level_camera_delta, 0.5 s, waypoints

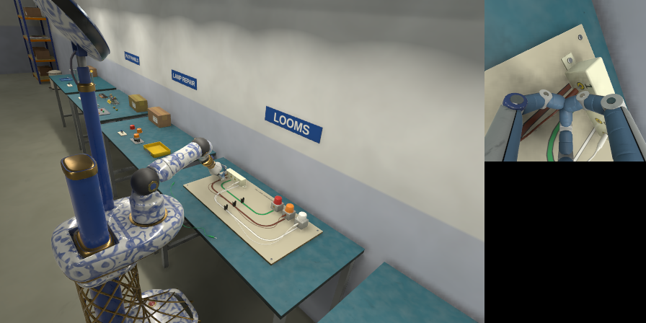R -64 985 1680, 49 75 44, 86 -33 -40, 0, tips 0 -9 134, 4 3 131, -8 6 134. Base. Camera 1022, 3 46 89, 100 -6 0

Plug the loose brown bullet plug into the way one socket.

R509498511500500500499t500509493i491494493m511492490 B500500500
